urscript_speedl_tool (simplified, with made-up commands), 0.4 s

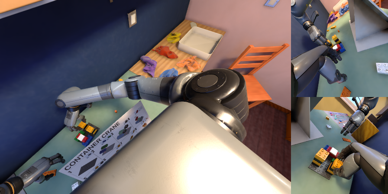R -401 652 182, 1 100 -1, -43 0 -90, 26, tips 17 22 123, 25 64 125, 6 65 124, -14 43 56. L -455 643 -40, 0 100 0, -39 0 -92, 50, tips 17 -13 124, 27 -80 125, 6 -80 124, -13 -40 66. Base. Camera 737, 0 86 51, 100 0 0

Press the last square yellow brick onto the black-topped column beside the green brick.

right: speedl(in_tool([-0.001, 0.000, -0.007, 0.00, 0.00, 0.00]), a=5)
right: rq_move(178)
right: set_thumb([-0.009, -0.070, 0.020])
right: set_index([0.003, 0.042, 0.012])
right: set_middle([0.000, 0.028, 0.010])
right: set_ring([0.000, 0.000, 0.000])
left: speedl(in_tool([0.000, 0.000, 0.000, 0.00, 0.00, 0.00]), a=5)
left: rq_move(123)
left: set_thumb([0.000, 0.000, 0.000])
left: set_index([0.000, 0.000, 0.000])
left: set_middle([0.000, 0.000, 0.000])
left: set_ring([0.000, 0.000, 0.000])
set_base([0.000, 0.000, 0.000])
